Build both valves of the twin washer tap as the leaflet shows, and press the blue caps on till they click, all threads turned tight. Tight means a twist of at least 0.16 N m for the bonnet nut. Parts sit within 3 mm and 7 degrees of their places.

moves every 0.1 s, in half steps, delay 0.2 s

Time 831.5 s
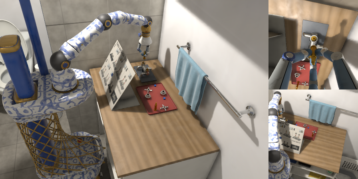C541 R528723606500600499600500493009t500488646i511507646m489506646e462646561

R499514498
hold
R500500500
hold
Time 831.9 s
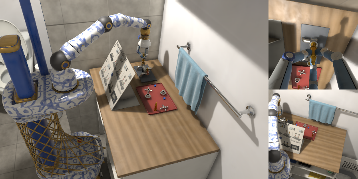C541 R527729608500600499600500491009t500488646i511507646m489506646e463649563

hold
R500502500500498500500
R499506498500496500500
R499510498
R500510500
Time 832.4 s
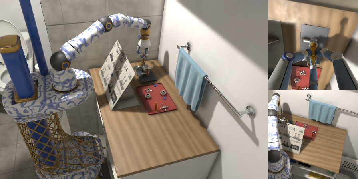C541 R527730609500600499600500492009t500488646i511507646m489506646e463649563

R500510500
R500510500
R499510498
R499510498
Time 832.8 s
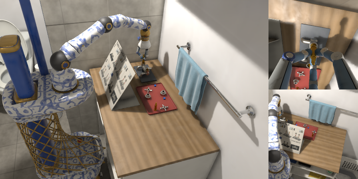C541 R527732608500600499600500493009t500488646i511507646m489506646e463650563

R500510500
R500510500t500507497m509493495
R500510500
R499510498
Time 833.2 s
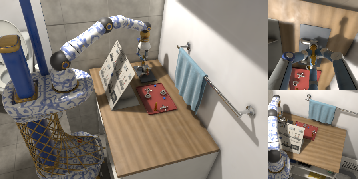C541 R527734608500600499600500493009t500488646i511507646m489506646e463651563

R500510500
R500510500
R500498500
hold
